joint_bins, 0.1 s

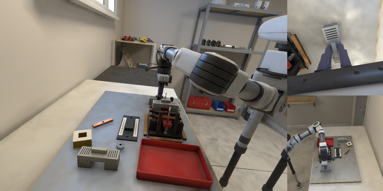R joints -35 106 82 116 72 90 -83, 624 -184 80, 0 0 -100, 1 -100 0, 19. Torso joints 557. Base. Camera 706 539 364, 0 -93 -38, -99 -5 10

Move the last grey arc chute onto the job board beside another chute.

128 129 126 127 126 129 128 56 128 128 128 128
